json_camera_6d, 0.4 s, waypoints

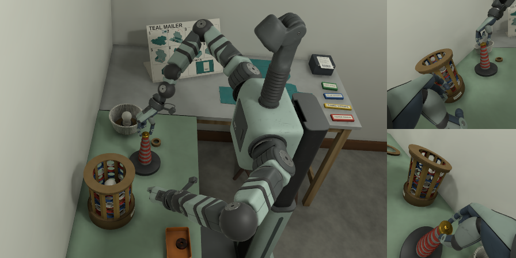R -196 18 1624, -1 87 50, -94 16 -30, 16, tips 12 20 104, 12 59 105, 6 38 53, -8 37 47. L -106 238 1392, 7 34 94, 93 32 -18, 31, tips 13 -10 91, 13 -70 91, 5 -36 62, -8 -34 55. Base. Camera 1368, 11 -70 -70
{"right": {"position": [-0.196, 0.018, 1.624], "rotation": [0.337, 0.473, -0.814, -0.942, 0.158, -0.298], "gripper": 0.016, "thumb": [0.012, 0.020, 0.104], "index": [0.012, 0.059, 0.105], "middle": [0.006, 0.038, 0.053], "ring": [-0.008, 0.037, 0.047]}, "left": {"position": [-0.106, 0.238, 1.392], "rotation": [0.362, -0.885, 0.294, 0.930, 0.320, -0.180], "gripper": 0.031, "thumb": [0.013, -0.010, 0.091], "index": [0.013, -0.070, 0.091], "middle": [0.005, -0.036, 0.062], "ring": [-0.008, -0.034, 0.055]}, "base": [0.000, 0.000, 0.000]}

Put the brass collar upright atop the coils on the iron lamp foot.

{"right": {"position": [-0.196, 0.020, 1.626], "rotation": [0.336, 0.473, -0.814, -0.942, 0.158, -0.297], "gripper": 0.017, "thumb": [0.012, 0.019, 0.104], "index": [0.012, 0.060, 0.105], "middle": [0.006, 0.038, 0.053], "ring": [-0.008, 0.037, 0.047]}, "left": {"position": [-0.106, 0.238, 1.392], "rotation": [0.362, -0.884, 0.295, 0.930, 0.320, -0.180], "gripper": 0.031, "thumb": [0.013, -0.009, 0.091], "index": [0.013, -0.070, 0.091], "middle": [0.005, -0.036, 0.062], "ring": [-0.008, -0.034, 0.055]}, "base": [0.000, 0.000, 0.000]}
